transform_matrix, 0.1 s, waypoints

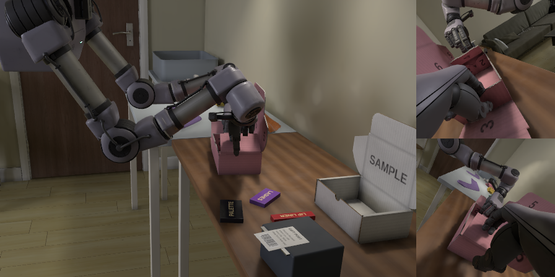R 525 -111 101, 7 25 -97, 8 96 26, 54, tips 15 12 124, 24 81 125, 5 81 125, -11 40 66, -27 38 59. L 531 96 32, -12 -20 -97, -4 98 -19, 0, tips 17 -42 122, 21 -53 126, 5 -54 127, -12 -43 56, -26 -32 62. Base. Camera 323 -1243 508, 10 94 -32, 99 -10 3
right matrix: -0.995 0.080 0.067 0.525 0.094 0.963 0.252 -0.111 -0.044 0.257 -0.965 0.101; gripper: 0.054; thumb: 0.015 0.012 0.124; index: 0.024 0.081 0.125; middle: 0.005 0.081 0.125; ring: -0.011 0.040 0.066; little: -0.027 0.038 0.059
left matrix: -0.992 -0.035 -0.124 0.531 -0.010 0.981 -0.195 0.096 0.128 -0.192 -0.973 0.032; gripper: 0.000; thumb: 0.017 -0.042 0.122; index: 0.021 -0.053 0.126; middle: 0.005 -0.054 0.127; ring: -0.012 -0.043 0.056; little: -0.026 -0.032 0.062
base: 0.000 0.000 0.000

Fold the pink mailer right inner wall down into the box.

right matrix: -0.994 0.079 0.071 0.527 0.093 0.970 0.227 -0.100 -0.051 0.232 -0.971 0.097; thumb: 0.015 0.013 0.124; ring: -0.012 0.041 0.066; little: -0.027 0.038 0.058
left matrix: -0.991 -0.041 -0.126 0.528 -0.016 0.981 -0.193 0.095 0.131 -0.190 -0.973 0.022; thumb: 0.020 -0.067 0.110; index: 0.020 -0.040 0.121; middle: 0.005 -0.039 0.118; little: -0.026 -0.032 0.063
